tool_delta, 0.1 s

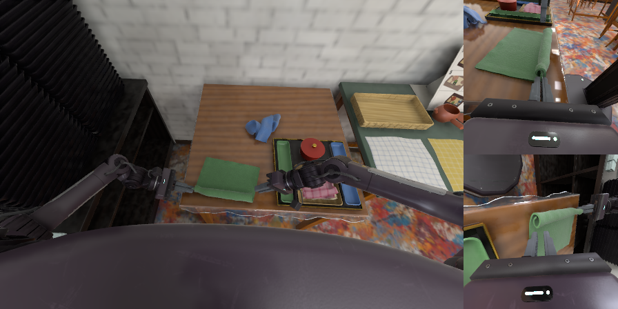R 107 677 236, -70 72 3, -72 -70 4, 12. L -167 710 247, 88 47 -5, -6 0 -100, 2. Base. Head 3 60. Camera 1433, 0 87 50, 100 0 0

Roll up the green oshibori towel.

R500500500500500500500 L500500501500500500510 B500500500
